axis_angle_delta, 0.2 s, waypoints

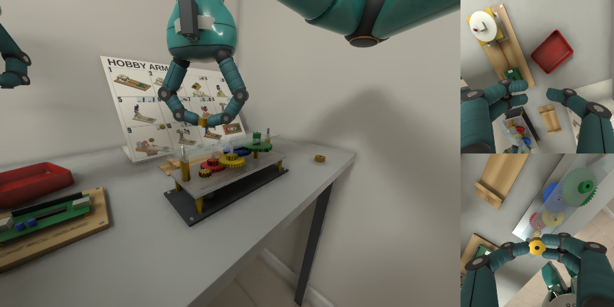R 409 -99 900, 1 0 -100, -55 -84 0, 15, tips 0 -19 129, 12 14 131, -12 13 131. L 507 160 952, 0 0 -100, 100 -9 0, 26, tips 0 22 129, 12 -21 131, -12 -21 131. Base. Camera 179 -37 940, 86 -38 -34, -40 -91 0

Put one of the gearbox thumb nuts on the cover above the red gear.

right position: -1.0 3.0 -0.3; rotation: 0.08 0.18 0.98 2.5; gripper: 0.0; thumb: 0.0 0.7 -0.3; index: 0.0 -0.5 -0.2; middle: 0.0 -0.5 -0.2
left position: 0.0 0.0 0.1; gripper: 2.6; thumb: 0.0 0.0 0.0; index: 0.0 0.0 0.0; middle: 0.0 0.0 0.0
base: 0.0 0.0 0.0
